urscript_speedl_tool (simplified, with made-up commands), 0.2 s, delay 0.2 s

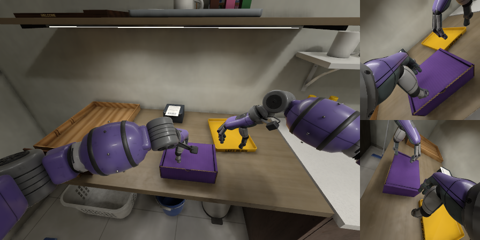R 204 398 419, 4 100 -2, -86 4 51, 56, tips 15 12 124, 21 82 126, 4 83 125, -12 83 122. L 6 415 385, 3 100 9, -29 9 -95, 56, tips 15 -11 124, 21 -82 126, 4 -82 125, -12 -83 122. Base. Camera 532, 0 57 82, 100 0 0

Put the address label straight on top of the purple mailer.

right: speedl(in_tool([0.000, 0.000, 0.000, 0.00, 0.00, 0.00]), a=5)
right: rq_move(105)
right: set_thumb([0.000, 0.000, 0.000])
right: set_index([0.000, 0.000, 0.000])
right: set_middle([0.000, 0.000, 0.000])
right: set_ring([0.000, 0.000, 0.000])
left: speedl(in_tool([0.000, 0.000, 0.000, 0.00, 0.00, 0.00]), a=5)
left: rq_move(105)
left: set_thumb([0.000, 0.000, 0.000])
left: set_index([0.000, 0.000, 0.000])
left: set_middle([0.000, 0.000, 0.000])
left: set_ring([0.000, 0.000, 0.000])
set_base([0.062, 0.171, -0.26])
